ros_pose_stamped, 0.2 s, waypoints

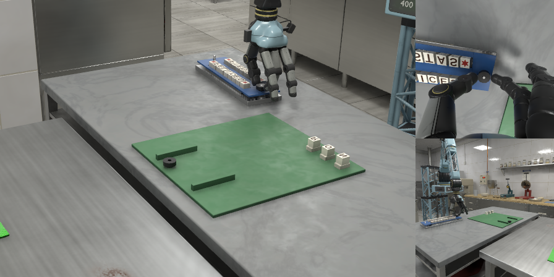R 464 -310 60, 0 0 -100, 27 96 0, 27, tips 0 -27 175, 30 95 176, 0 24 177, -30 95 177. Camera 1883 733 702, -68 -60 -42, -66 75 2
pose: {position: {x: 0.4640, y: -0.3096, z: 0.0595}, orientation: {x: 0.138, y: 0.990, z: 0.001, w: 0.002}}
gripper: {position: 0.0275}
thumb: {thumb_x: 0.0000, thumb_y: -0.0269, thumb_z: 0.1751}
index: {index_x: 0.0303, index_y: 0.0948, index_z: 0.1761}
middle: {middle_x: 0.0000, middle_y: 0.0238, middle_z: 0.1770}
ring: {ring_x: -0.0303, ring_y: 0.0946, ring_z: 0.1765}

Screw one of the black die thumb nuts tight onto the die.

pose: {position: {x: 0.4642, y: -0.3093, z: 0.0592}, orientation: {x: -0.088, y: 0.996, z: 0.001, w: 0.004}}
gripper: {position: 0.0264}
thumb: {thumb_x: 0.0000, thumb_y: -0.0260, thumb_z: 0.1752}
index: {index_x: 0.0303, index_y: 0.0944, index_z: 0.1762}
middle: {middle_x: 0.0000, middle_y: 0.0231, middle_z: 0.1773}
ring: {ring_x: -0.0303, ring_y: 0.0943, ring_z: 0.1767}
